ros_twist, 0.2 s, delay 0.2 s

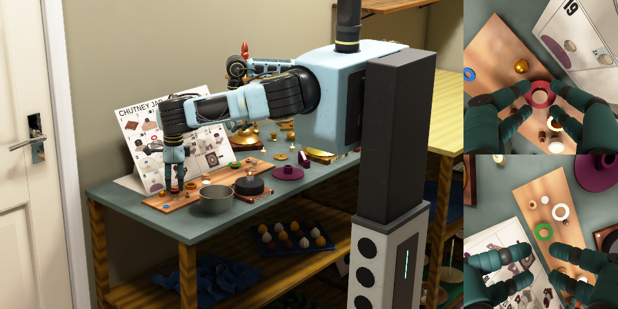R 549 -119 130, 0 0 -100, -92 38 0, 17, tips 19 -17 109, 19 16 109, -19 16 109, -19 -16 109. L 547 160 36, 0 0 -100, 74 -68 0, 22, tips 19 19 130, 19 -19 130, -19 -19 130, -19 19 130. Base. Camera -919 1446 887, 64 -67 -36, -73 -69 -1

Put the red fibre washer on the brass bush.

right_twist: {linear: {x: 0.000, y: 0.000, z: 0.000}, angular: {x: 0.00, y: 0.00, z: 0.00}}
right_gripper: {position: 0.016}
right_thumb: {thumb_x: 0.000, thumb_y: 0.000, thumb_z: 0.000}
right_index: {index_x: 0.000, index_y: 0.000, index_z: 0.000}
right_middle: {middle_x: 0.000, middle_y: 0.000, middle_z: 0.000}
right_ring: {ring_x: 0.000, ring_y: 0.000, ring_z: 0.000}
left_twist: {linear: {x: 0.000, y: 0.000, z: 0.000}, angular: {x: 0.00, y: 0.00, z: 0.00}}
left_gripper: {position: 0.011}
left_thumb: {thumb_x: 0.000, thumb_y: -0.010, thumb_z: -0.001}
left_index: {index_x: 0.000, index_y: 0.016, index_z: 0.001}
left_middle: {middle_x: 0.000, middle_y: 0.015, middle_z: -0.002}
left_ring: {ring_x: 0.000, ring_y: -0.018, ring_z: -0.001}
cmd_vel: {linear: {x: 0.000, y: 0.000}, angular: {z: 0.00}}
